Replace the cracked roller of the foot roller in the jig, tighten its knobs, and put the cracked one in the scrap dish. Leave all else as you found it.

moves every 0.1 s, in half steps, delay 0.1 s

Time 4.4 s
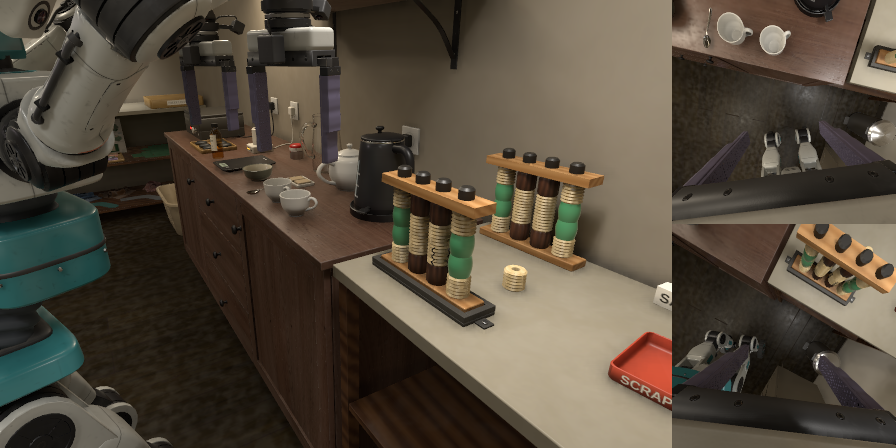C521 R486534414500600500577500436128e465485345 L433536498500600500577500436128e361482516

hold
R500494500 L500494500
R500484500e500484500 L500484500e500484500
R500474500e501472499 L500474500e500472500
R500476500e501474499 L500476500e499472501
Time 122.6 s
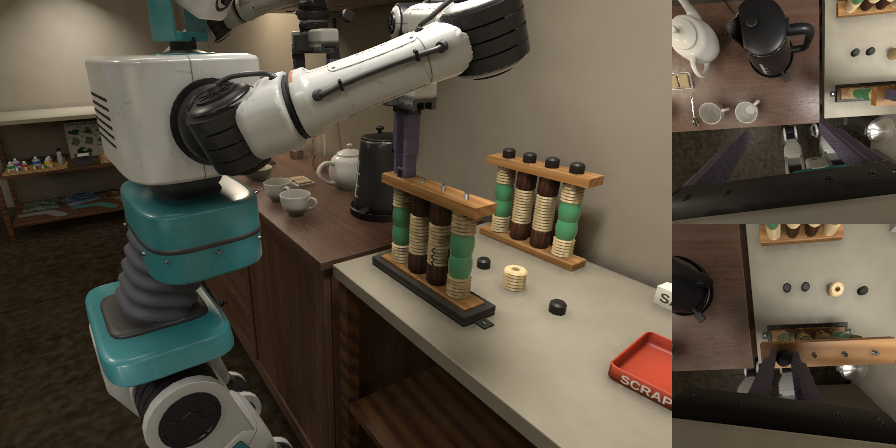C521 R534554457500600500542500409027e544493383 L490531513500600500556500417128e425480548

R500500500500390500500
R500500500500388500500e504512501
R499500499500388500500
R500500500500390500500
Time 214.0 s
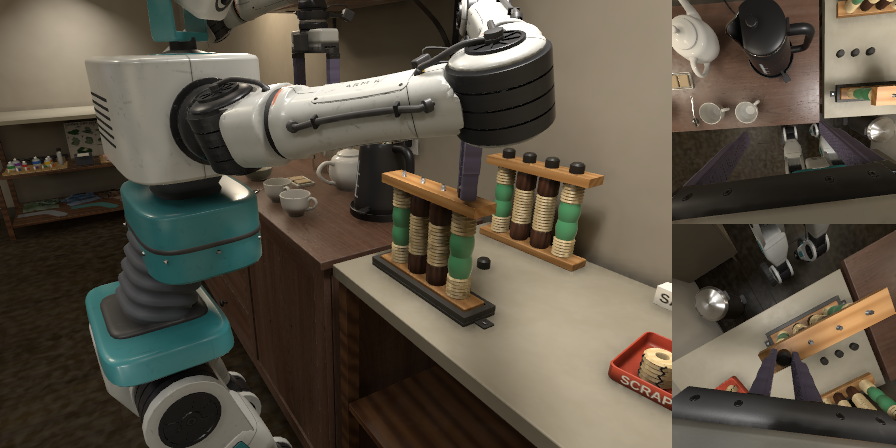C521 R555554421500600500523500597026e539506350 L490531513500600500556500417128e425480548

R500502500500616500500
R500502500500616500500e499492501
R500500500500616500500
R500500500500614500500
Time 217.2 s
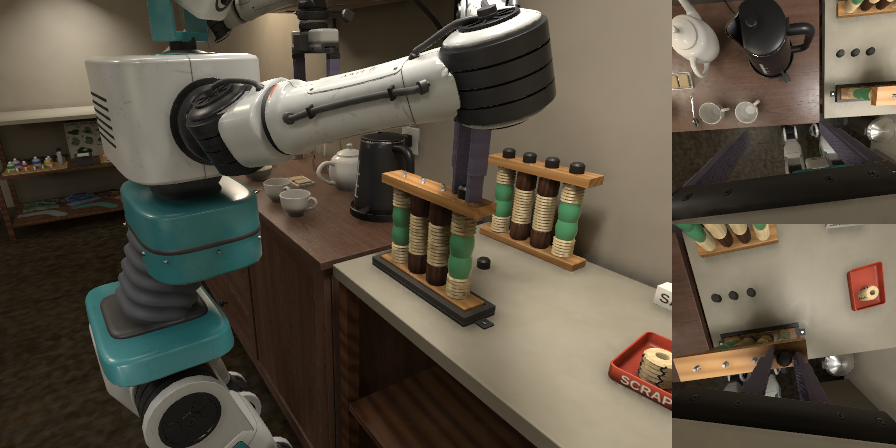C521 R555554421500600500533500405037e538502349 L490531513500600500556500417128e425480548

R500500500500384500500e501502501
R500500500500384500500
R500500500500384500500
R500502500500384500500
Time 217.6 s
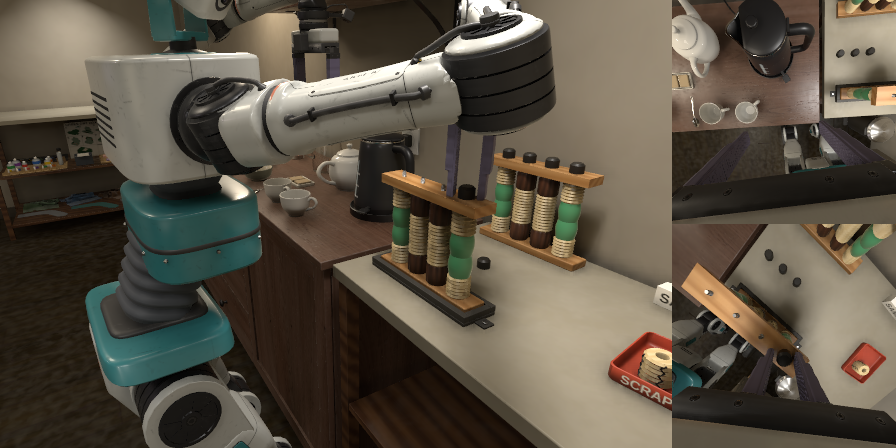C521 R555554421500600500594500465037e538503349 L490531513500600500556500417128e425479548

R500500500500384500500e501504501
R500500500499386499500
R500500500500386500500
R500500500500384500500e500500500
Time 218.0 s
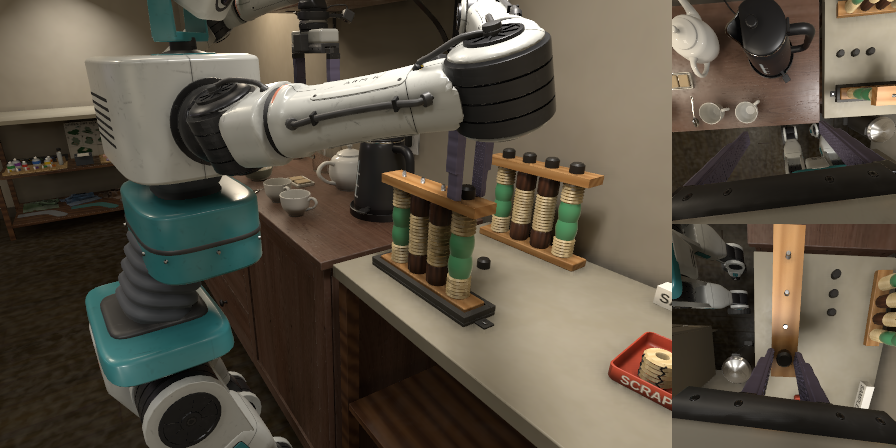C521 R554554421500600500587500550037e539505350 L490531513500600500556500417128e425480548

R501500499500384500500
R500498500500384500500
R500500500500384500500
R500500500500392500463e500500500
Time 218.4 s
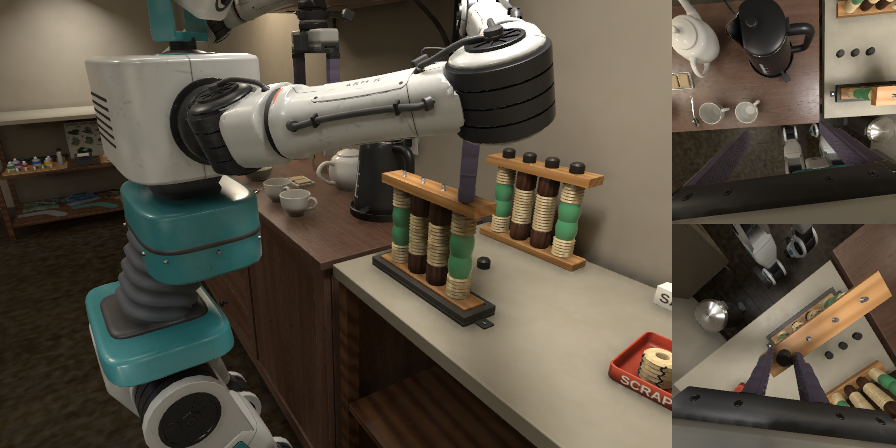C521 R555554421500600500517500599037e539506350 L490531513500600500556500417128e425480548

R500500500500434500500
R499500501501478499500
hold
R500500500501500501500
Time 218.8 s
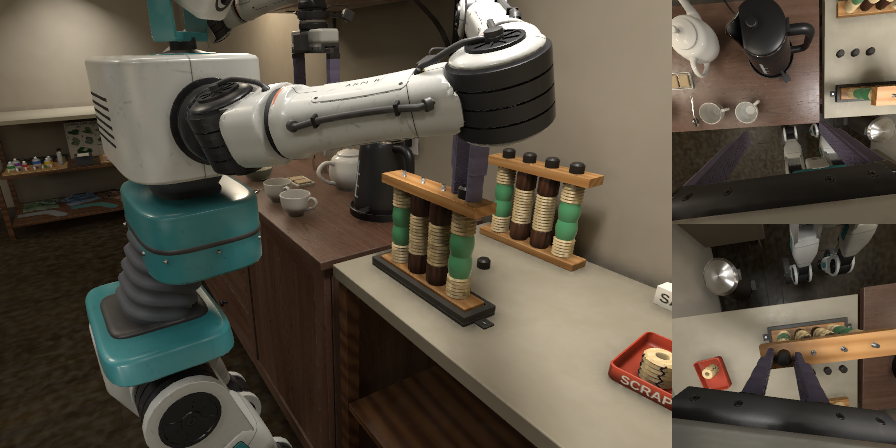C521 R554554421501600500476500597030e539506350 L490531513500600500556500417128e425479548

hold
R500500500500508500500
R500500500500550500500
R500500500500592500500
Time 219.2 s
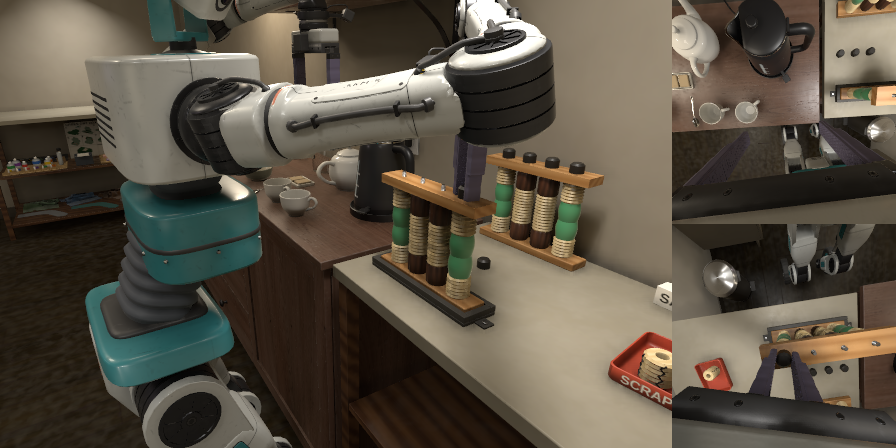C521 R554554421500600500483500599027e539506350 L490531513500600500556500417128e425480548

R500500500500612500500
R500500500500616500500e497492497
R500500500500616500500
R500500500500616500500
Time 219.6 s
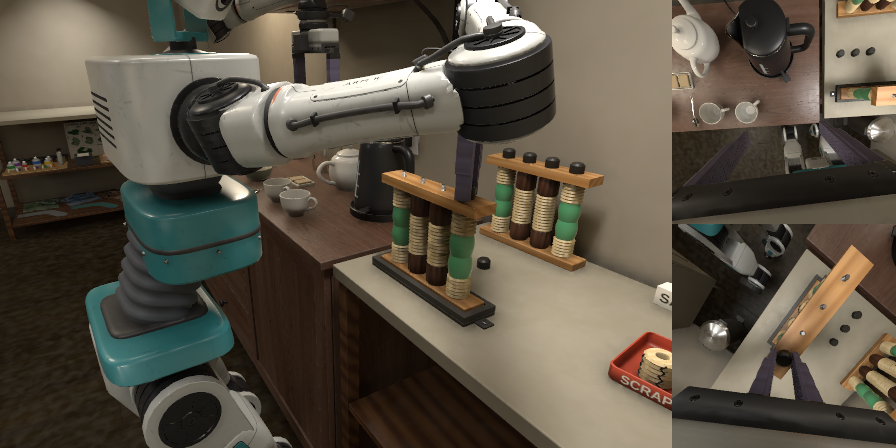C521 R554554421500600500562500578027e539505350 L490531513500600500556500417128e425479548

R501500499500616500500
R501500499500616500500e497494497
R499500499500616500500
R499500499500616500500e496488499
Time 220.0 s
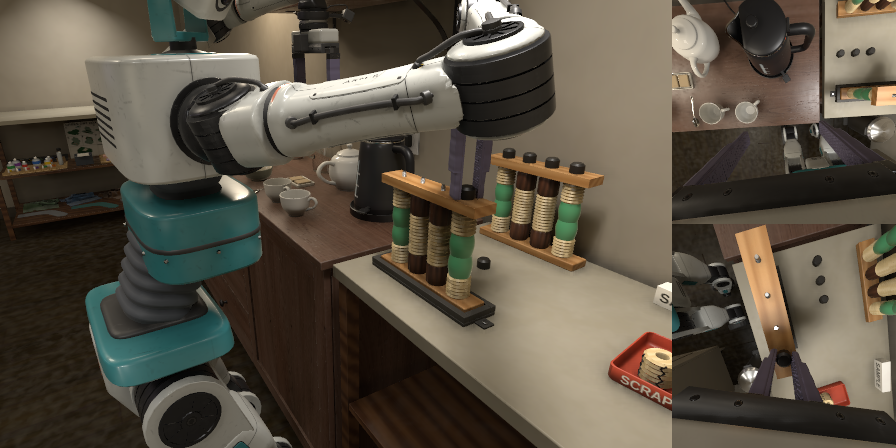C521 R555555421500600500600500501027e539504350 L490531513500600500556500417128e425480548

R499500499500614500500
R499500499500614500500
R500500500500616500500
R500500500500616500500e499492501
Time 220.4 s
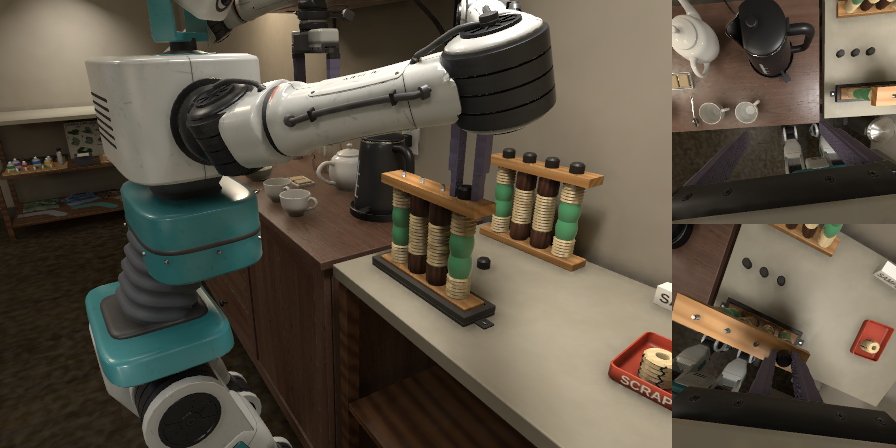C521 R555555421500600500565500424027e538503349 L490531513500600500556500417128e425480548

R500500500500616500500
R499500499500616500500
R497500500500616500500e497490500
R497500500499616501500
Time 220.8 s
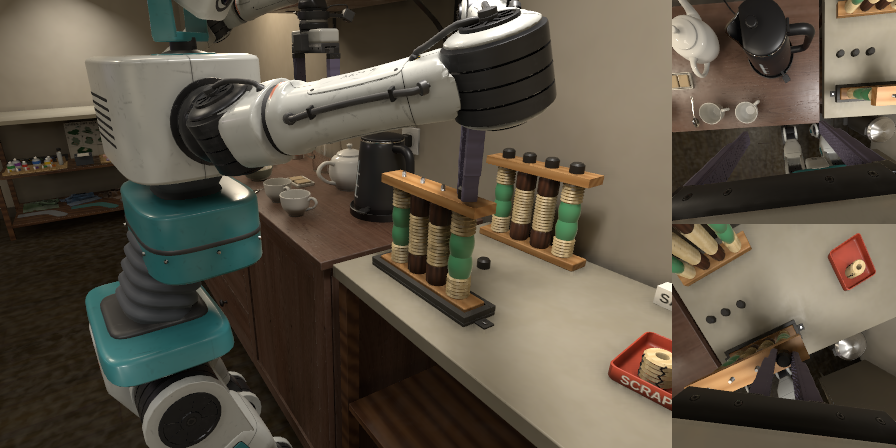C521 R555555421500600500482500402027e538502349 L490531513500600500556500417128e425480548

R499500501499616501500
R499500501500616500500
R499500501500614500500e496486501
R499500501499606501500
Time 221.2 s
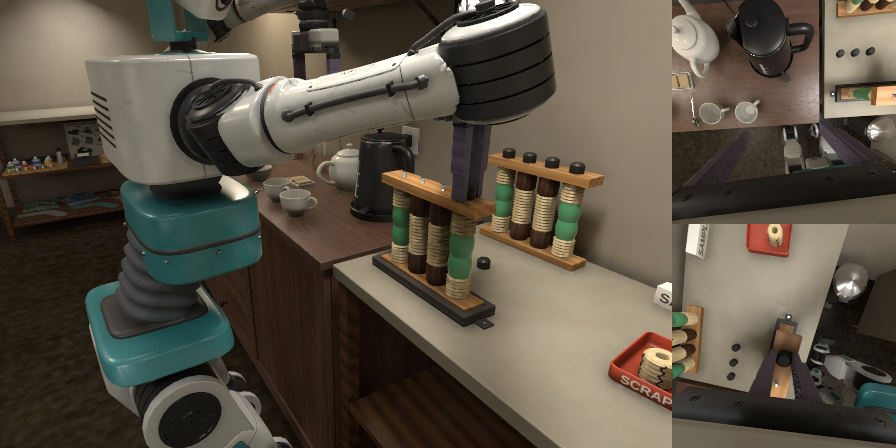C521 R555555421500600500413500451027e537501349 L490531513500600500556500417128e425479548

R499500501500568500500
hold
hold
hold
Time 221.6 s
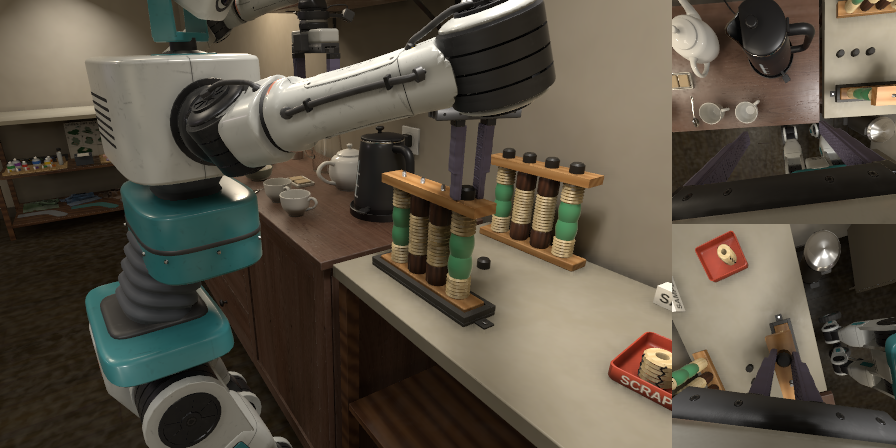C521 R555555421500600500400500490027e537499349 L490531513500600500556500417128e425480548

R500500503500500500511
hold
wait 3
R500500500
R501500499500474500500
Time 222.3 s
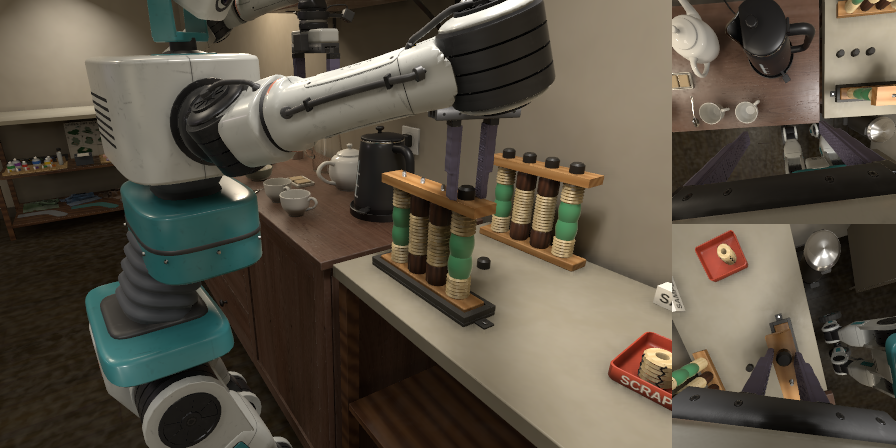C521 R555555421500600500400500490038e537499349 L490531513500600500556500417128e425480548

R501500499500430500500
R500500500500402500500
R500500500500392500500
R500500500499390501500e501502501
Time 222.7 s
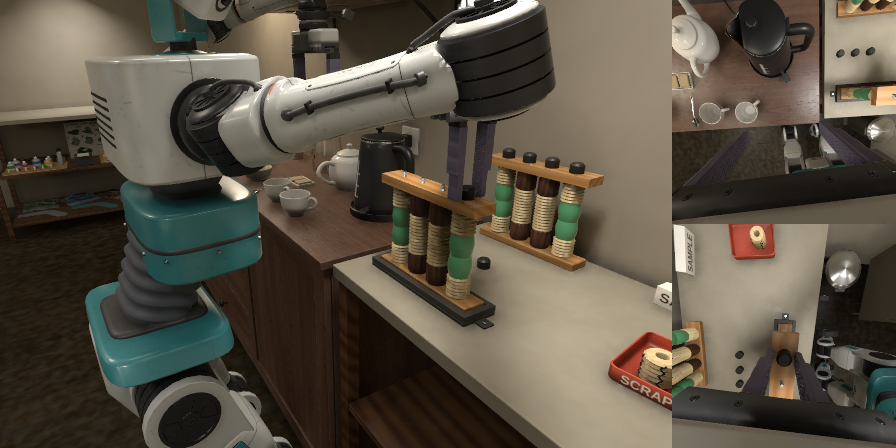C521 R555555421500600500415500448038e537500349 L490531513500600500556500417128e425480548

R500500500500392500500
R500500500500392500500
R500500500500390500500e503504503
R500500500500390500500
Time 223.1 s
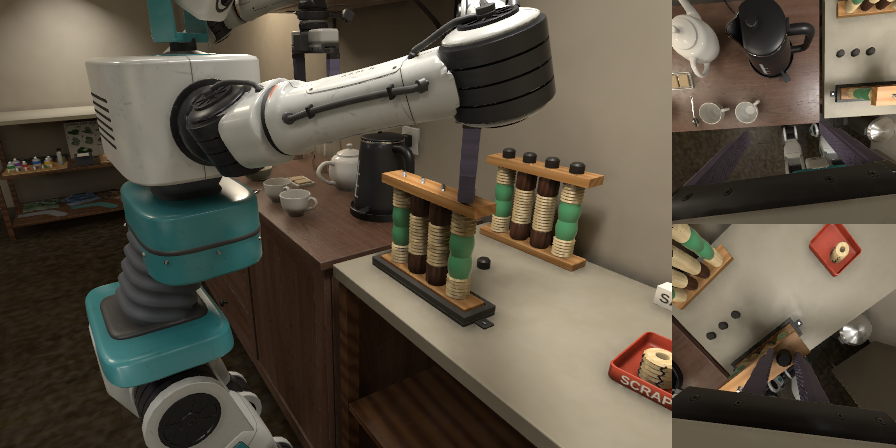C521 R555555421500600500481500402038e538502349 L490531513500600500556500417128e425480548

R500500500500392500500
R500500500500392500500e501502501
R500500500500392500500
R500500500500390500500
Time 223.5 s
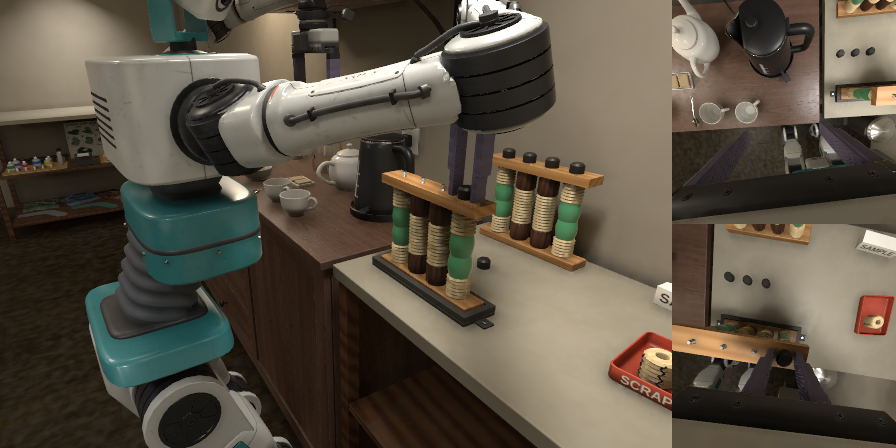C521 R555555421500600500560500420038e538502349 L490531513500600500556500417128e425480548

R500500500500390500500
R500500500500392500500e500500500
R500500500500392500500
R500500500500390500500
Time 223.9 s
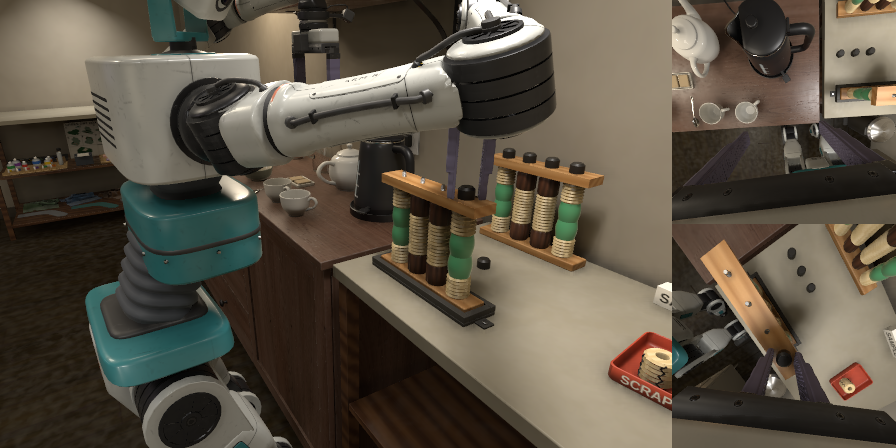C521 R555555421500600500600500490038e538504350 L490531513500600500556500417128e425480548

R500500500500390500500
R500500500500392500500
R500500500501392499500e500502500
R500500500501390499500
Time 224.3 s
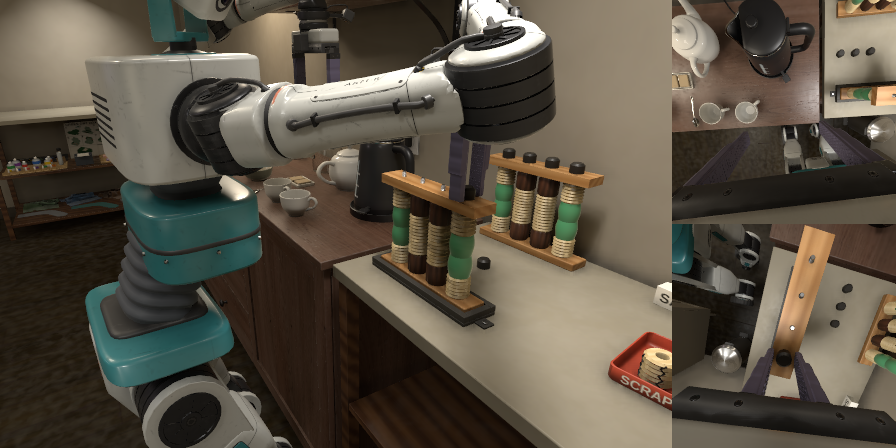C521 R555555421499600500574501567038e539505350 L490531513500600500556500417128e425480548

R500500500500390500500
R500500500500392500500e501504501
R500500500500392500500
R500500500500392500500
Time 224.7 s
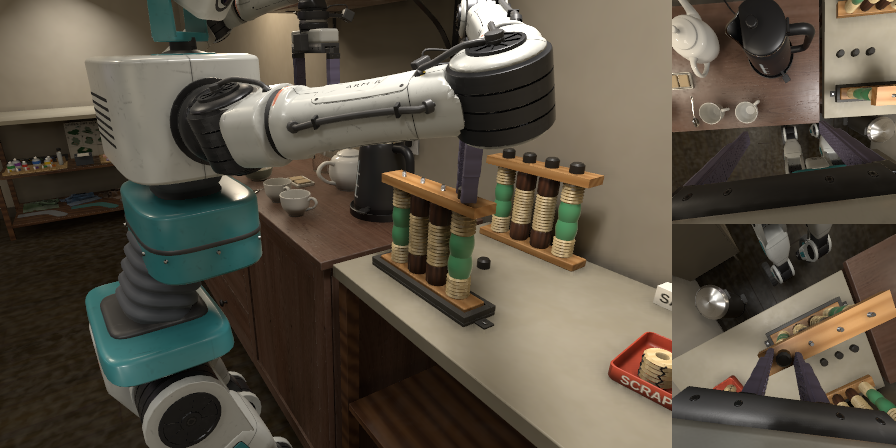C521 R555555421500600500500500600038e539506350 L490531513500600500556500417128e425480548

R500500500500390500500e501504501
R500500500500416500463
R500500500500460500500
hold
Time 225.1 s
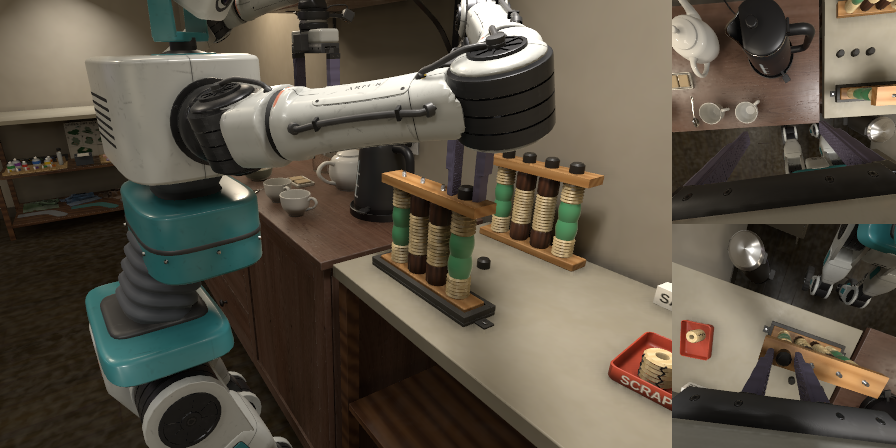C521 R555555421500600500431500573038e539507350 L490531513500600500556500417128e425480548

hold
hold
hold
R500500500500526500500
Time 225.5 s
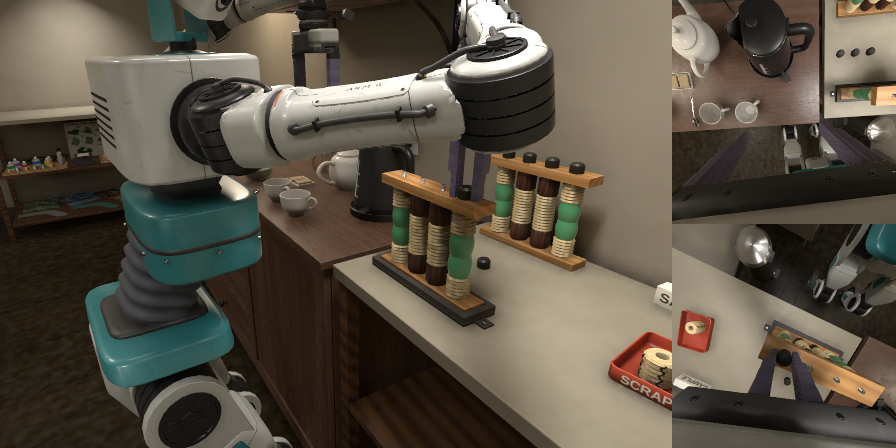C521 R555555421500600500428500570027e539507350 L490531513500600500556500417128e425480548

R500500500500570500500e497492497
R500500500500600500500
R500500500500610500500
R500500500500612500500
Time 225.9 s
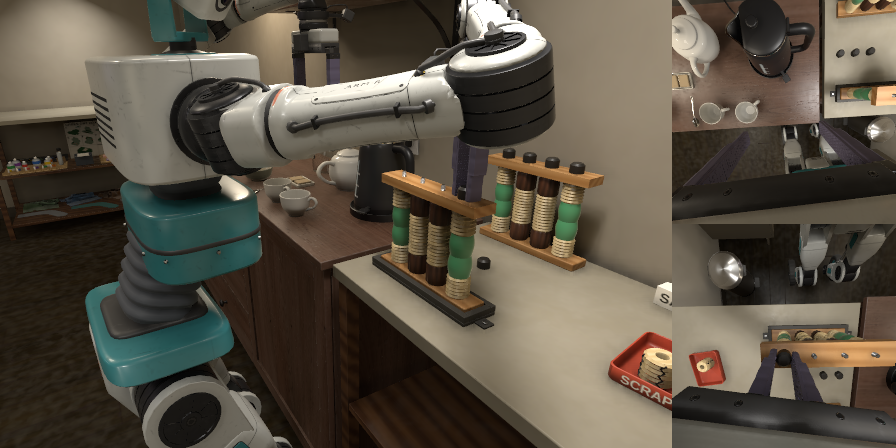C521 R555555421500600500476500597027e539506350 L490531513500600500556500417128e425480548

R500500500500612500500e497492497
R500500500500612500500
R500500500500610500500
R500500500500610500500
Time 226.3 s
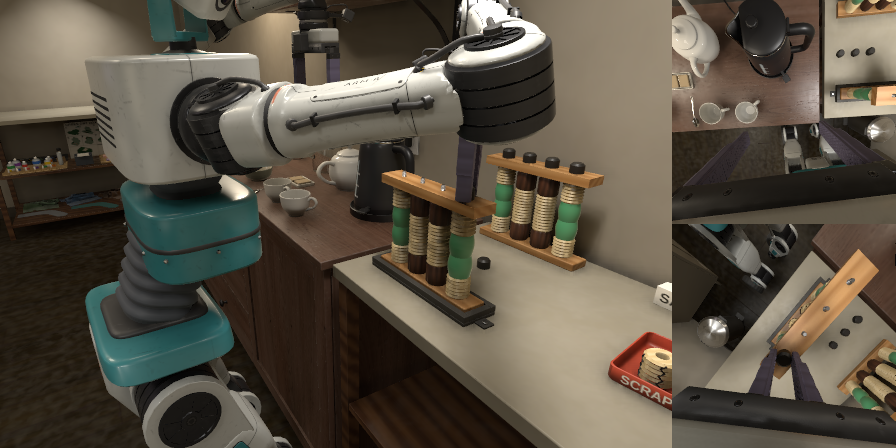C521 R555555421500600500557500582027e539505350 L490531513500600500556500417128e425479548

R500500500500612500500e497490500
R500500500500612500500
R500500500499612499500
R500500500499612499500
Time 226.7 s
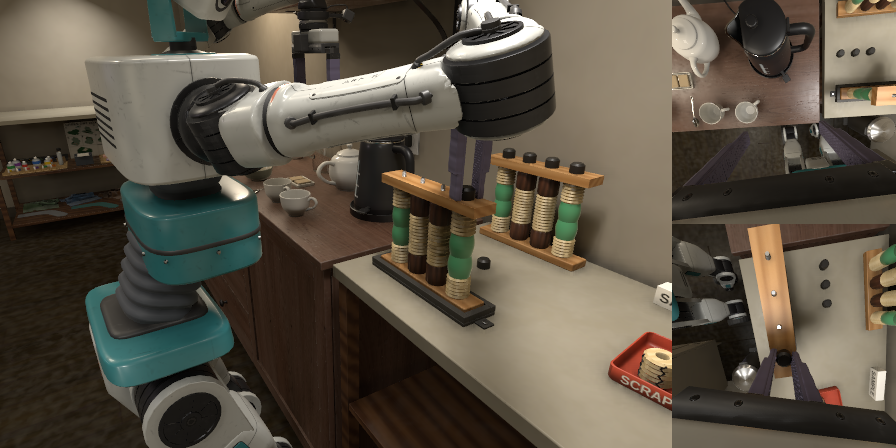C521 R555555421500600500599500511027e538504349 L490531513500600500556500417128e425480548

R500500500500610500500e497490500
R500500500500610500500
R500500500500612500500
R500500500500612500500
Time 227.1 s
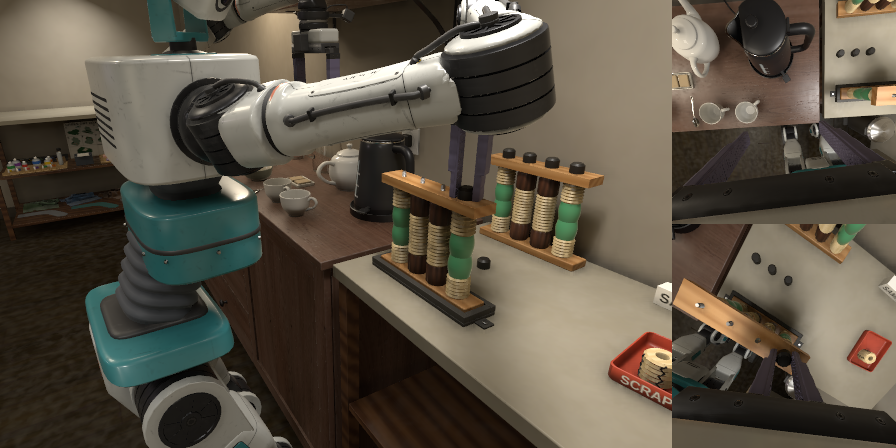C521 R555555421500600500574500433027e538503349 L490531513500600500556500417128e425480548

R500500500500610500500e497490500
R500500500500610500500
R500500500500612500500
R500500500500604500500
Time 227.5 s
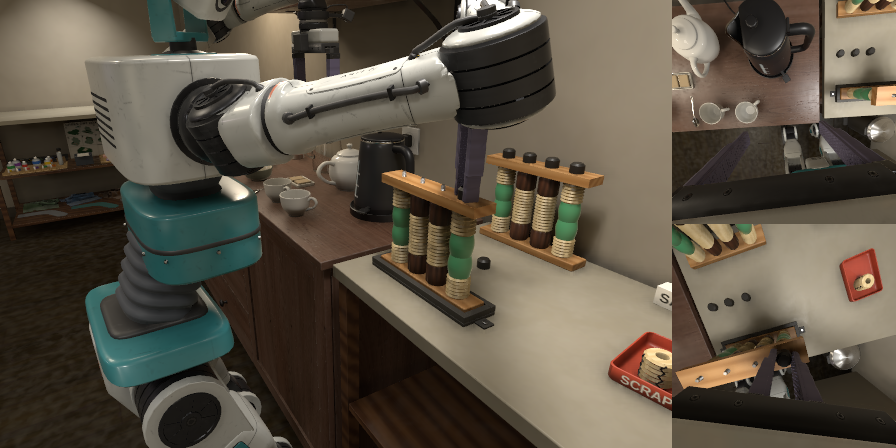C521 R555555421500600500499500400027e538502349 L490531513500600500556500417128e425480548

R500500500500590500500e499492501
R500500500500576500500
R500500500500562500500
R500500500500550500500
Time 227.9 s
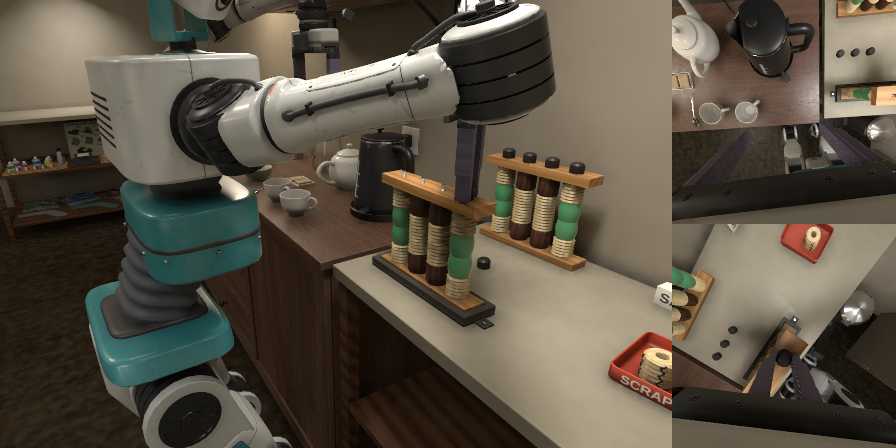C521 R555555421500600500440500420027e537501349 L490531513500600500556500417128e425479548

R500500500500542500500
R500500500500528500500
R500500500500512500500
hold
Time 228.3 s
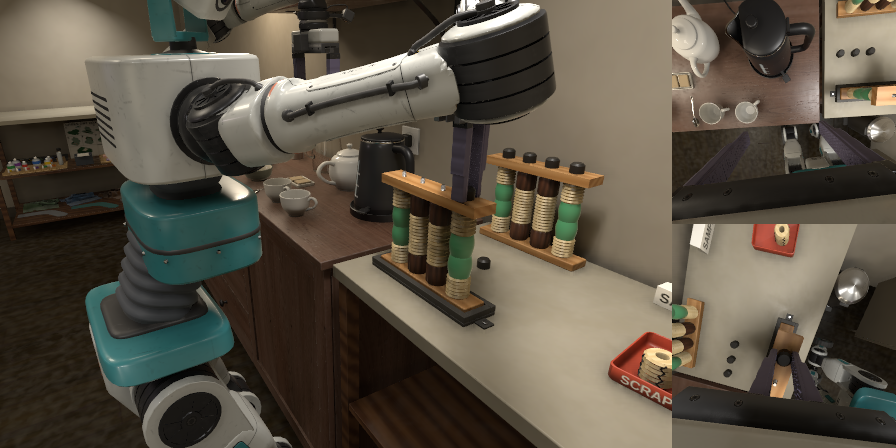C521 R554555421500600500422500438026e537500349 L490531513500600500556500417128e425479548

hold
R500500500500520500500
R500500500500538500500
R500500500500544500500e497492500
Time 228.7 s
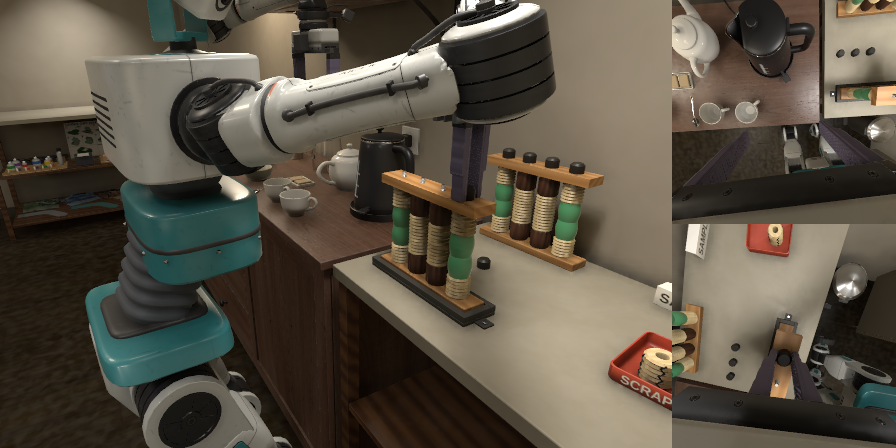C521 R554555421500600500417500445026e537500349 L490531513500600500556500417128e425479548

R501500499500542500500
R501500499500528500500
hold
hold
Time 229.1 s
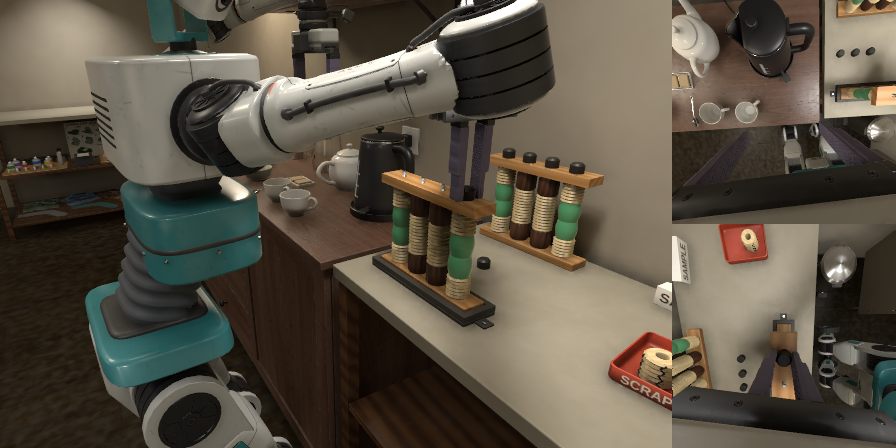C521 R555555421500600500406500465027e537500349 L490531513500600500556500417128e425480548

R500500500500504500516
hold
hold
R500500500500502500500
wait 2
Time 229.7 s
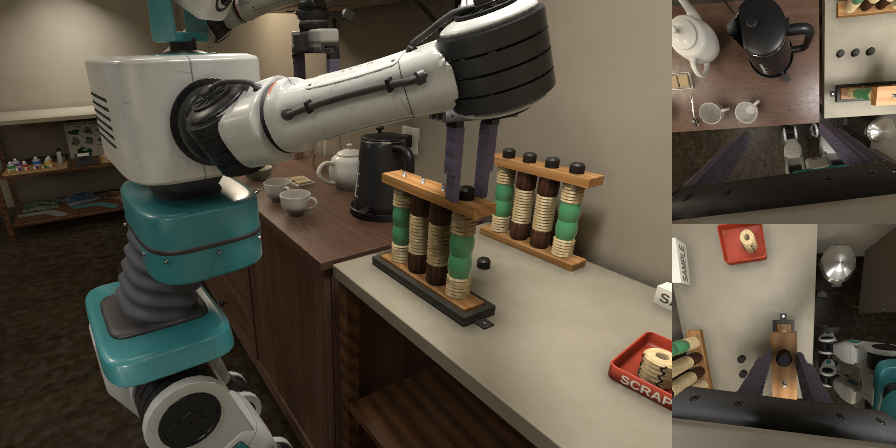C521 R555555421500600500406500466043e537500349 L490531513500600500556500417128e425480548

R500498500
R500490500
R501478501500500500503
R503466506
R508460514500496500500
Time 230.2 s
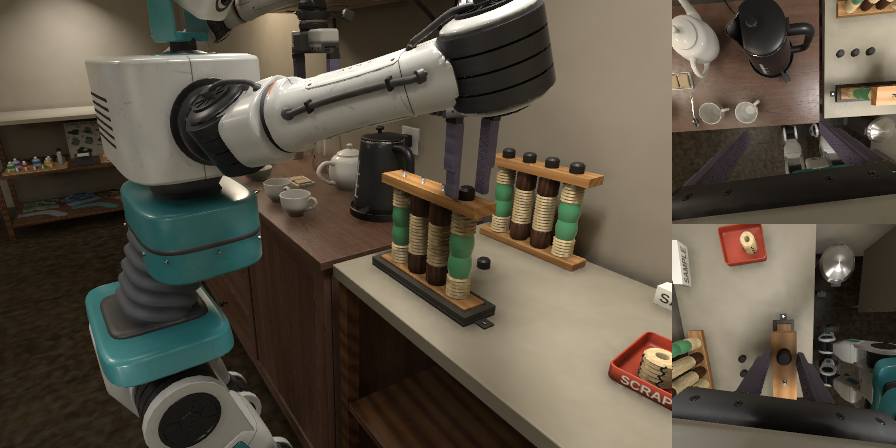C521 R555553421500600500406500466046e537499349 L490531513500600500556500417128e425480548

R522472534500478500500
R534488556500454500500
R545504573500426500500e524486574
R550518580500404500500e524494582
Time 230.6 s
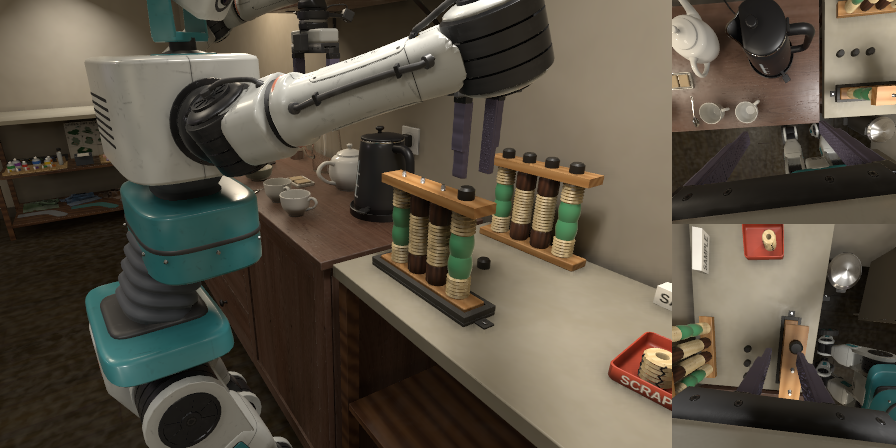C521 R559546428500600500413500450046e540495358 L490531513500600500556500417128e425480548

R545542573500396500500e523512573
R540566562501394499500e522528560
R533582551501394499500e518536547
R529590544501394499500e515542541
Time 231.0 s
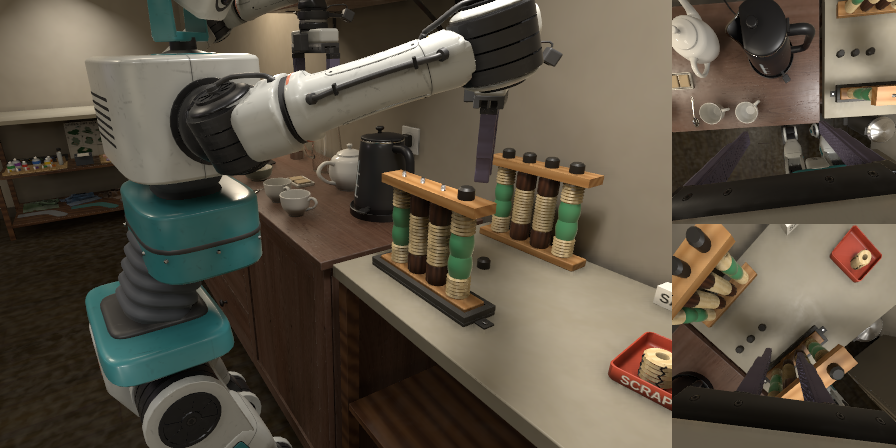C521 R569555444499600499472499404046e545497374 L490531513500600500556500417128e425479548

R528592540501394499500e512544536
R528592540501394499500e511546540
R525592537501394499500e509546544
R522592534501396499500e505544540
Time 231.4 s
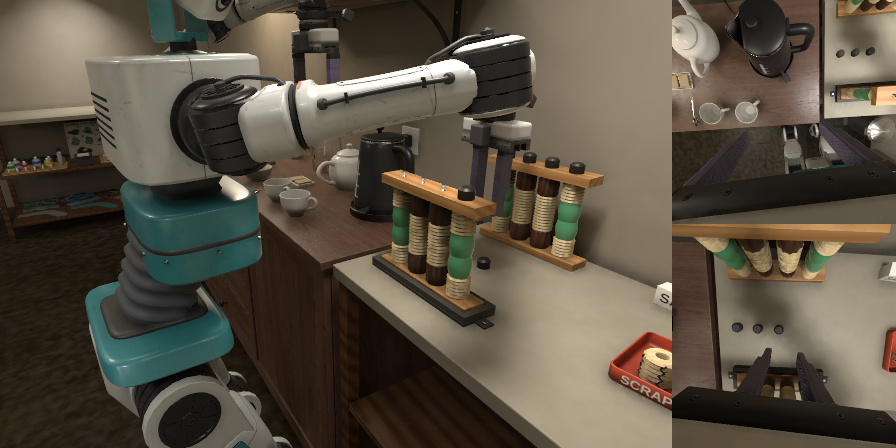C521 R575575454499600500550500413046e548507384 L490531513500600500556500417128e425480548

R515586524501416499500
R508574514501440499500
R503552506501468499500
R503530500
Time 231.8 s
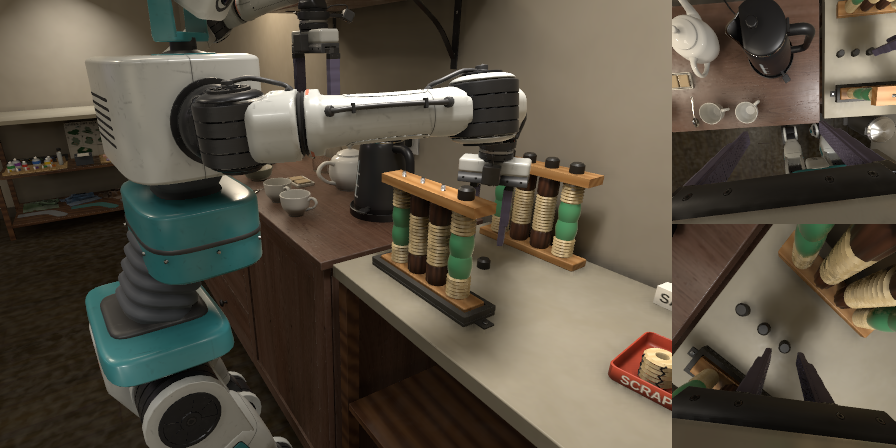C521 R578594460499600500592500460046e548516392 L490531513500600500556500417128e425480548

R500514500
R500504500500500500500
hold
hold
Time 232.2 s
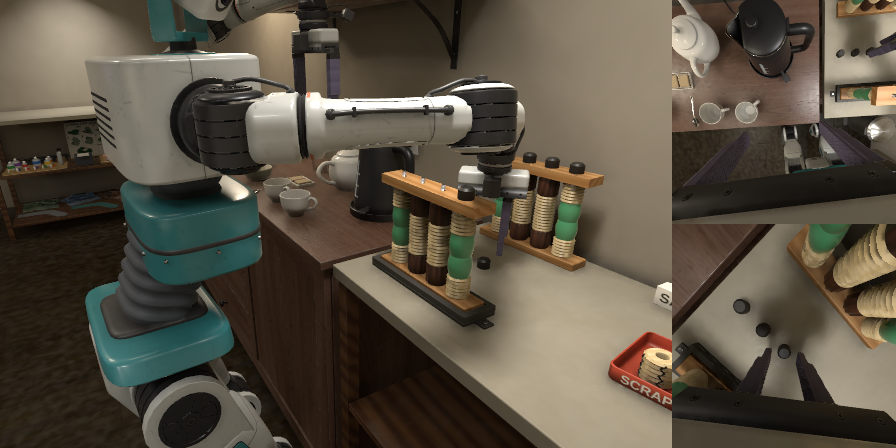C521 R579598460500600500593500465046e548518392 L490531513500600500556500417128e425480548

R500508500
R500518500
R501528501
R501532501
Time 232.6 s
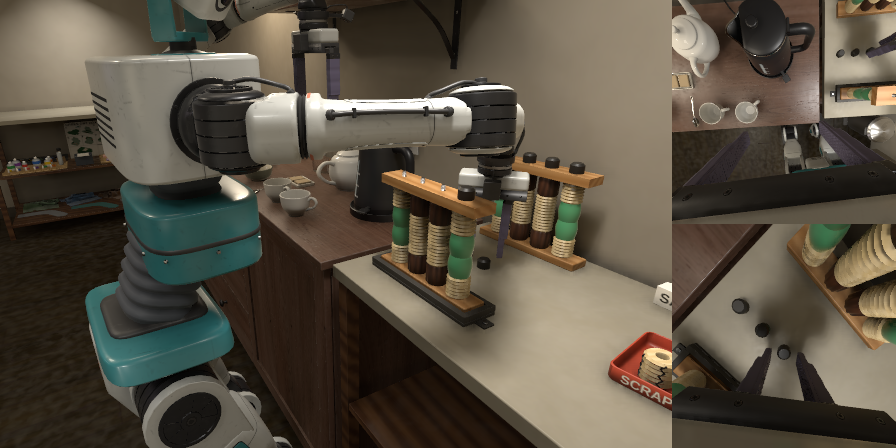C521 R579600460500600500593500464046e548519392 L490531513500600500556500417128e425480548

R500530500
R500520500500500500460
R500510500500500500460
R500504500500500500460
